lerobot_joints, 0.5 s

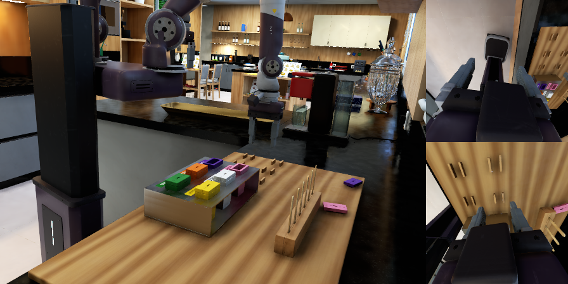R joints 48 36 20 120 1 4 -65, 261 -412 140, 0 1 -100, 27 -96 -1, 56. L joints -27 5 20 111 0 44 27, 349 38 337, 0 0 -100, 0 -100 0, 94. Torso joints 941. Base. Camera -612 -924 404, 75 61 -27, 64 -77 6
{"right_j1.pos": 48.2, "right_j2.pos": 36.3, "right_j3.pos": 19.9, "right_j4.pos": 119.7, "right_j5.pos": 1.0, "right_j6.pos": 4.4, "right_j7.pos": -64.9, "right_grip.pos": 59, "left_j1.pos": -27.4, "left_j2.pos": 4.6, "left_j3.pos": 20.2, "left_j4.pos": 111.4, "left_j5.pos": -0.1, "left_j6.pos": 43.8, "left_j7.pos": 27.5, "left_grip.pos": 100, "t1.pos": 941.0, "forward.pos": 0.0, "left.pos": 0.0, "turn_left.pos": 0.0}

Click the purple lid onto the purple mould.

{"right_j1.pos": 48.7, "right_j2.pos": 35.9, "right_j3.pos": 20.2, "right_j4.pos": 120.0, "right_j5.pos": 2.5, "right_j6.pos": 4.1, "right_j7.pos": -67.0, "right_grip.pos": 59, "left_j1.pos": -27.9, "left_j2.pos": 4.0, "left_j3.pos": 20.2, "left_j4.pos": 112.0, "left_j5.pos": -0.2, "left_j6.pos": 43.7, "left_j7.pos": 28.1, "left_grip.pos": 100, "t1.pos": 941.0, "forward.pos": 110.1, "left.pos": 19.7, "turn_left.pos": 1.8}
